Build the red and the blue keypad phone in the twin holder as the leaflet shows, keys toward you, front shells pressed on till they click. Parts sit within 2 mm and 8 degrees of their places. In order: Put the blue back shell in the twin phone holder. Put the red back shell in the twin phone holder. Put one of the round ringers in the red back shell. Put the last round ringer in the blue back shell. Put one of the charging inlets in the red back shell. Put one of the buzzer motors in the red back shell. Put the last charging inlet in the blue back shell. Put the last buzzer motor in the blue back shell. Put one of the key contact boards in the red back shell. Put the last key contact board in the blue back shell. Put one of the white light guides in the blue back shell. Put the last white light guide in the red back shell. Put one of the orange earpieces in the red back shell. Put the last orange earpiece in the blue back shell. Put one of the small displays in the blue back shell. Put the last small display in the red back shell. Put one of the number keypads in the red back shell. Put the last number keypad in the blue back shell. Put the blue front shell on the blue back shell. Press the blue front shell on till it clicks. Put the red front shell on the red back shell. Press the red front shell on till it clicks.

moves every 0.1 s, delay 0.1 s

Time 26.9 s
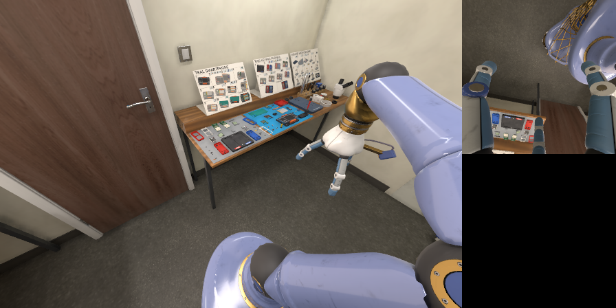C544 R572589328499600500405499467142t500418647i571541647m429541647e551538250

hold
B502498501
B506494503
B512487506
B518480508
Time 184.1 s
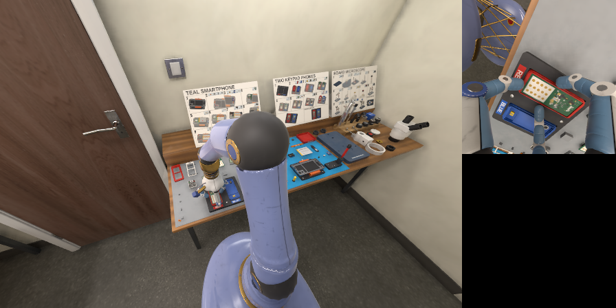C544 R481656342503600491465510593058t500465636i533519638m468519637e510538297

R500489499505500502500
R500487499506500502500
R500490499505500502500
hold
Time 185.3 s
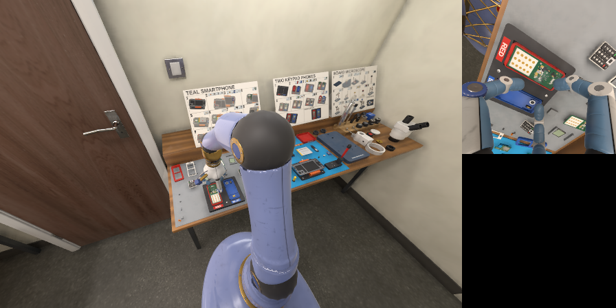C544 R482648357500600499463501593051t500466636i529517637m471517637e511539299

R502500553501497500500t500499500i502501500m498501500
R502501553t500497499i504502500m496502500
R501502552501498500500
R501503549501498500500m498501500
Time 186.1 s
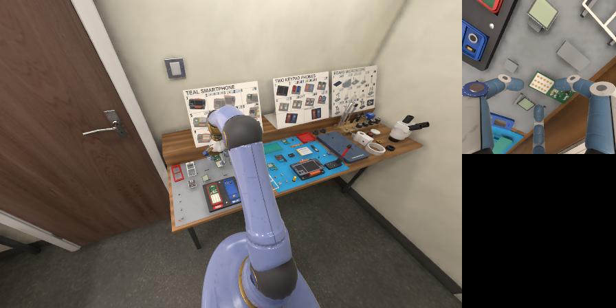C544 R483649396500600498457502590053t500466635i530517635m470517635e506556326

hold
hold
R500511500500501500500
R500522500500502500500
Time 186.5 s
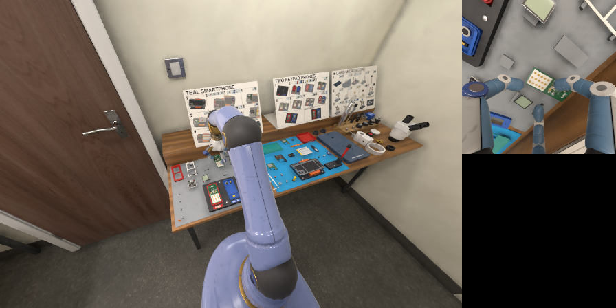C544 R483650397500600500457501590053t500466635i530517635m470517635e506557326

R500525501
R500520500
R501512499
hold
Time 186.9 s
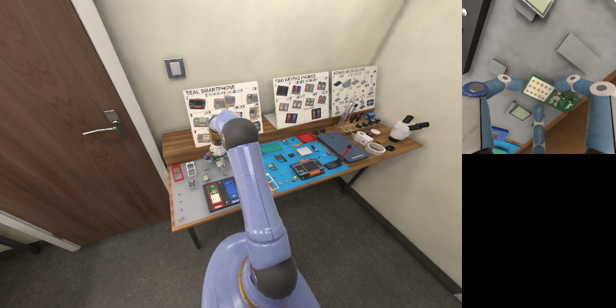C544 R483659398500600499459501591053t500465635i530517635m470517635e505560329

hold
hold
Rt500503498i497498497m502499497
Rt500506498i495497498m504498497
Rm504498498
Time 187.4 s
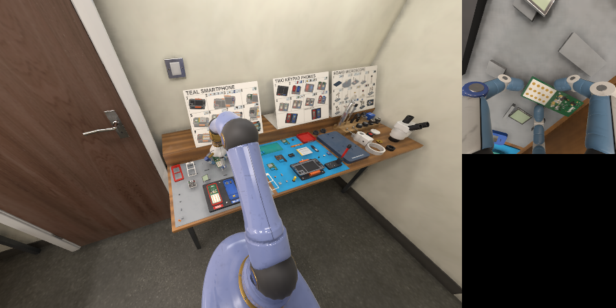C544 R483660398500600499459501591051t500466634i529517634m471517635e505560329

Ri496498499m504498499
Ri499500500m501500500
hold
Rt500501500
Rt500504499i497498499m503499499
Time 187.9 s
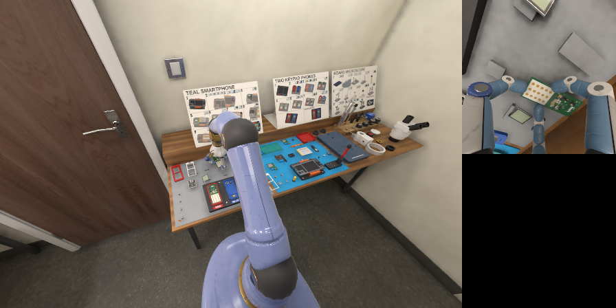C544 R483660398500600500459500591043t500472633i525515633m474515633e505560329

Rt500506498i495497498m506497498
hold
Ri495497498
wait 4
R500496500
R500491500
R500487500
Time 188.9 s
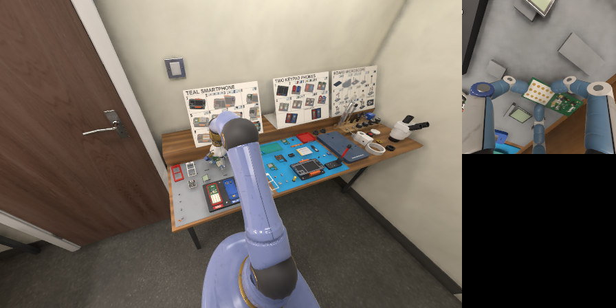C544 R483659397500600500459500591041t500473633i525514633m474515633e505560329

R500487500
R500491500
hold
hold
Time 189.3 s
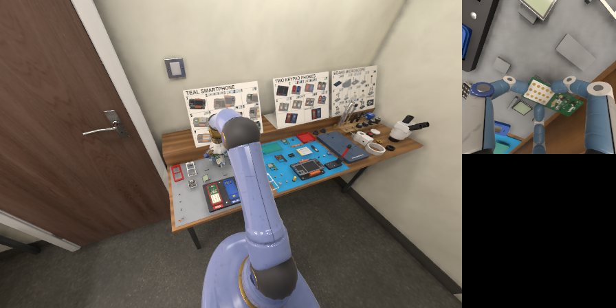C544 R483654398500600500459500591041t500473633i525514633m474515633e506558327

hold
R501491498
R503482493
R508483479499501500500
R512489466498502499500
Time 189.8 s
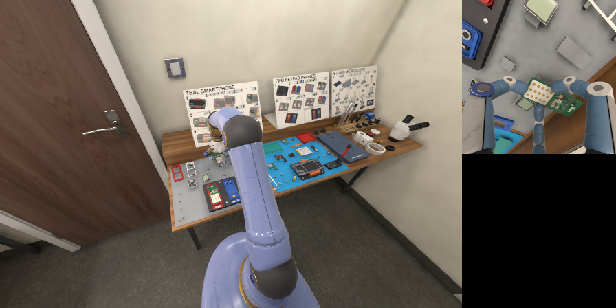C544 R484650395500600500459500591041t500473633i525514633m474515633e507556325

R515494458498502499500
R516498455497502499500
R517500453497503499500
R517500454497503499500
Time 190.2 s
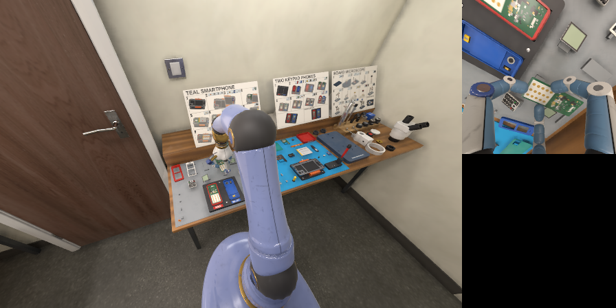C544 R490648378501600497461503592041t500473633i525514633m474515633e510546314

R517500453497502499500
R517502454497502499500
R515507459497502499500
R513511464498502499500
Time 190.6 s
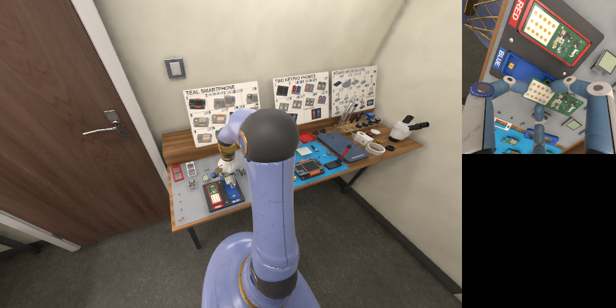C544 R498649359502600494465506593041t500473633i525514633m474515633e515539301

R509512473498501499500
R506509483
R503506492
R501502497499501500500
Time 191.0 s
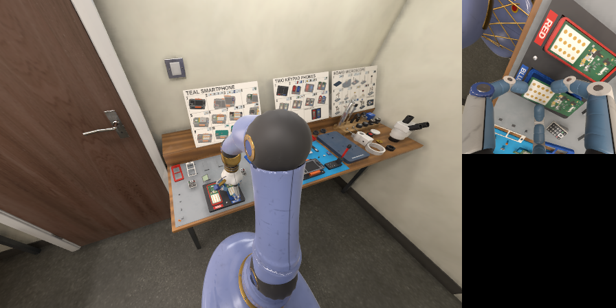C544 R501653349503600493466508594041t500473633i525514633m474515633e517537295

hold
hold
R500500500500500502500
R501502501500500503500
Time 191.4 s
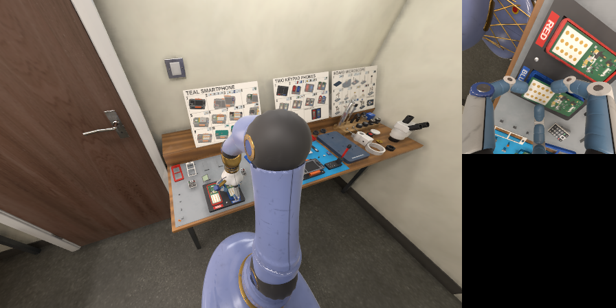C544 R501654348503600492467508594041t500473633i525514633m474515633e517537296

R501503501500500504500
R500504501499500505500
R501504500499500505500
R501503500500500504500
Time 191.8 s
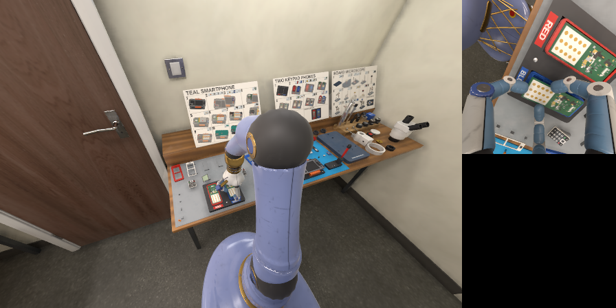C544 R501655349496600491466507594041t500473633i525514633m474515633e518537297

R500502500500501503500
R500501500500502501500
R500500500500502499500
R500500500500502498500
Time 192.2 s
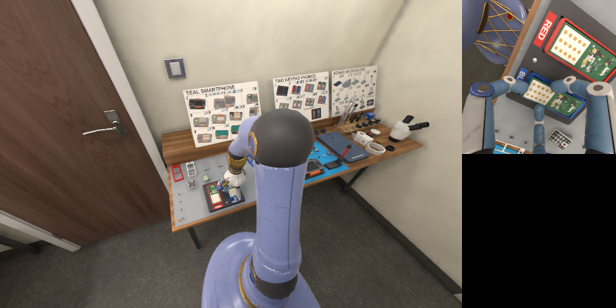C544 R501656348493599491468506594041t500473633i525514633m474515633e519537297

R500500501500501496500
R499500501500500494500
R499500501500499493500
R499500501500499494500
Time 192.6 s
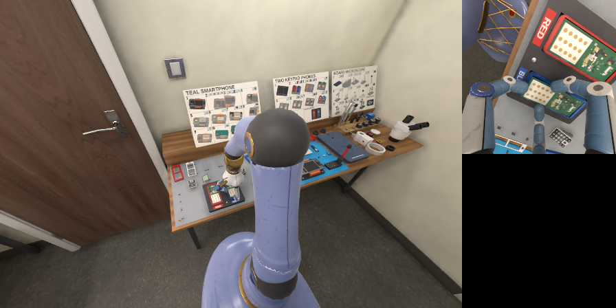C544 R501656349500600491469508595041t500473633i525514633m474515633e517537298

hold
R500500501500499498500
R500500501
hold
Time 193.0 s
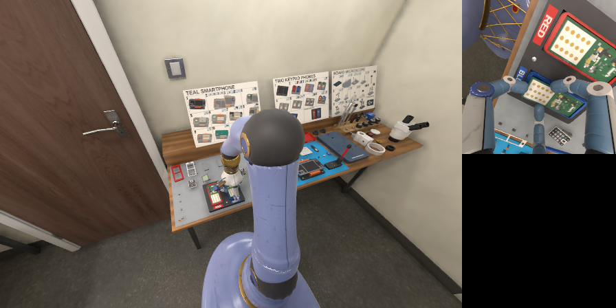C544 R501656349505599491468510594041t500473633i525514633m474515633e516538298

hold
Rt500504498i496498498m504498498
Rt500499501i500501501m500500501
Rt500494503i504503504m496502504
Rt500491504i506504505m495503505
Ri506504504m495503504
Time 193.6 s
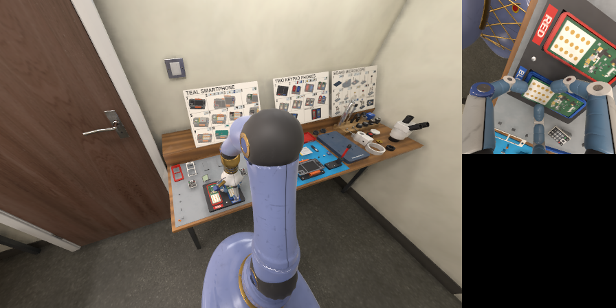C544 R501656349505599491468510594043t500471634i526514634m474515634e516538298

Ri506504503m495503502
Rt500499500i506504503m495503502
Ri507504503m495503502
Ri507505503m499501500
